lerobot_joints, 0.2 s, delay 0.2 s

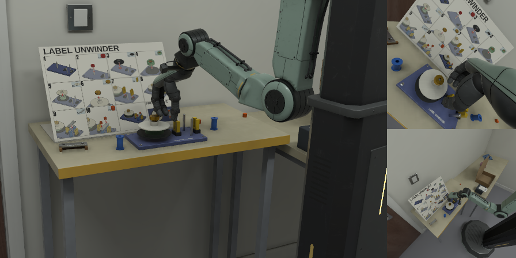R joints -5 -3 115 -8 -76 4, 543 32 935, -2 -8 -100, 100 -2 -1, 42, tips 19 25 149, 31 86 150, 8 86 150, -13 48 79. Torso joints 772. Base. Camera -688 893 1372, 75 -59 -31, -61 -79 4
{"j1.pos": -5.4, "j2.pos": -3.3, "j3.pos": 114.8, "j4.pos": -7.6, "j5.pos": -75.8, "j6.pos": 4.4, "grip.pos": 36, "thumb_x.pos": 19.5, "thumb_y.pos": 25.4, "thumb_z.pos": 148.6, "index_x.pos": 30.8, "index_y.pos": 85.7, "index_z.pos": 149.9, "middle_x.pos": 7.7, "middle_y.pos": 86.4, "middle_z.pos": 149.7, "ring_x.pos": -13.3, "ring_y.pos": 48.3, "ring_z.pos": 79.1, "t1.pos": 771.5, "forward.pos": 0.0, "left.pos": 0.0, "turn_left.pos": 0.0}

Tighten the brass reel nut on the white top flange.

{"j1.pos": -6.9, "j2.pos": -3.1, "j3.pos": 114.0, "j4.pos": -4.4, "j5.pos": -74.1, "j6.pos": 5.0, "grip.pos": 38, "thumb_x.pos": 19.5, "thumb_y.pos": 24.4, "thumb_z.pos": 148.8, "index_x.pos": 30.8, "index_y.pos": 88.1, "index_z.pos": 150.2, "middle_x.pos": 8.7, "middle_y.pos": 87.4, "middle_z.pos": 150.0, "ring_x.pos": -13.3, "ring_y.pos": 48.2, "ring_z.pos": 80.6, "t1.pos": 771.5, "forward.pos": 0.0, "left.pos": 0.0, "turn_left.pos": 0.0}
